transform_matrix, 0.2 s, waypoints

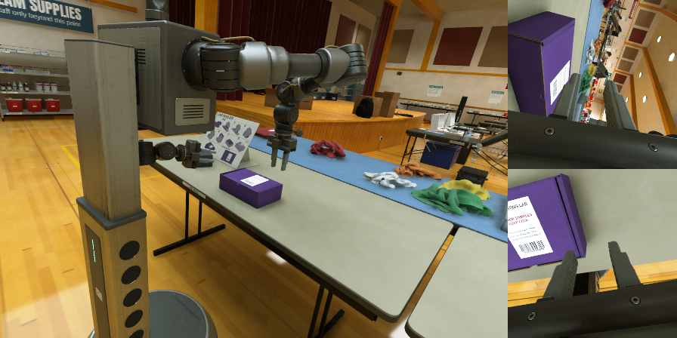R 434 -235 993, 1 0 -100, -7 -100 0, 40. L 332 46 973, 94 -27 -18, 17 -5 98, 30. Base. Camera -419 -755 1319, 75 57 -33, 63 -77 11
right matrix: 0.998 -0.069 0.007 0.434 -0.069 -0.998 0.002 -0.235 0.007 -0.003 -1.000 0.993; gripper: 0.040
left matrix: 0.279 0.174 0.944 0.332 0.960 -0.050 -0.274 0.046 0.000 0.983 -0.181 0.973; gripper: 0.030
base: 0.000 0.000 0.000

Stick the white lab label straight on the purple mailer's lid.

done
